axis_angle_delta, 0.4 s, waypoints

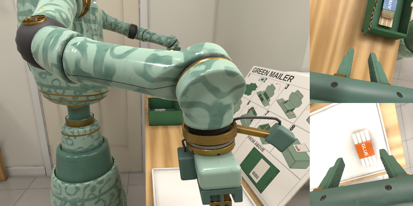R 323 -700 94, 14 -2 -99, -23 -97 -1, 71. L 492 158 160, -6 -45 -89, -99 13 0, 30. Base. Camera 188 -922 346, 17 94 -29, 98 -18 0

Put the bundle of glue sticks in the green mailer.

right position: 0.0 0.0 -3.0; rotation: -0.27 -0.35 0.90 4.2
left position: 0.0 0.0 -0.1
base: 0.0 0.0 0.0
